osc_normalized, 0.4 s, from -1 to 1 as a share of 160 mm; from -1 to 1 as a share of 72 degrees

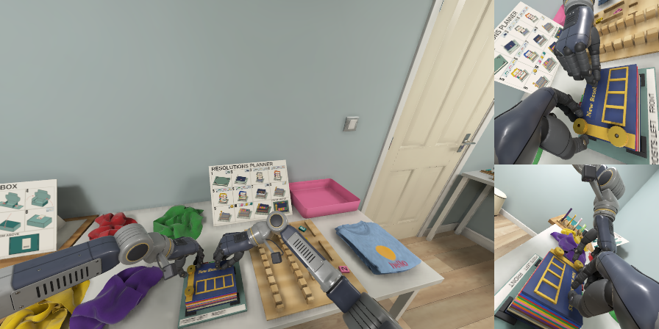R 493 -13 83, 1 44 -90, 0 90 44, 0, tips 16 39 122, 16 59 125, 6 44 74, -10 40 66, -22 39 59. L 504 87 87, 0 1 -100, -64 77 1, 29, tips 15 -25 124, 24 -70 126, 6 -69 126, -10 -41 63, -22 -40 57. Base. Head -12 24. Camera 121 -19 616, 89 -19 -41, -21 -98 0

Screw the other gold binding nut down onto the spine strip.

[0.000, 0.000, 0.000, 0.000, 0.000, 0.000, 0.51, 0.000, 0.000, 0.000, 0.000, 0.000, 0.000, 0.000, 0.000, 0.000, 0.000, 0.000, 0.000, 0.000, 0.000, 0.000, -0.001, -0.006, 0.000, 0.000, 0.000, 0.429, 0.39, 0.000, 0.000, 0.000, 0.000, 0.000, 0.000, 0.000, 0.000, 0.000, 0.000, 0.002, 0.013, 0.000, 0.001, 0.009, 0.000, 0.000, 0.000, 0.000, 0.000]
